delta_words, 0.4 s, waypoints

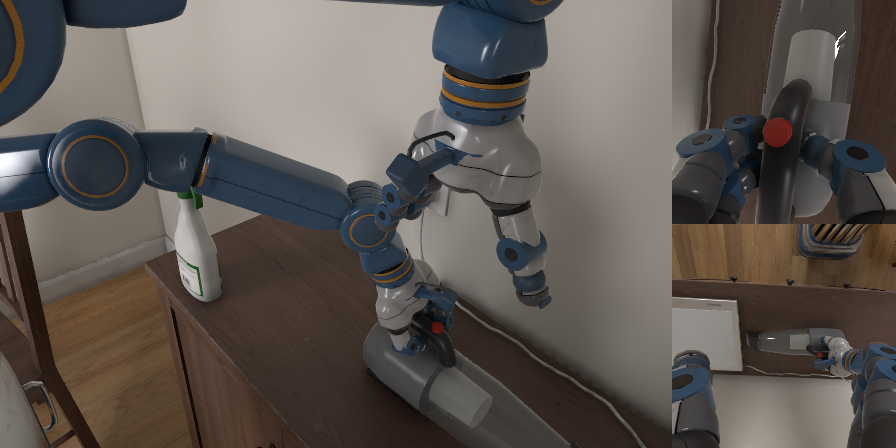R 105 274 385, 0 100 0, -64 0 77, 115, tips 0 -72 116, 15 70 117, -15 70 117. L 130 580 591, 42 91 0, -57 27 -77, 12, tips 0 17 114, 16 -19 116, -16 -16 115. Camera 1511, 0 56 83, 100 0 0

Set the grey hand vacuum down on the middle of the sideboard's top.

R left 1 L up 1 near 1 tipaway 0 open 56t500530501i500474501m501470501
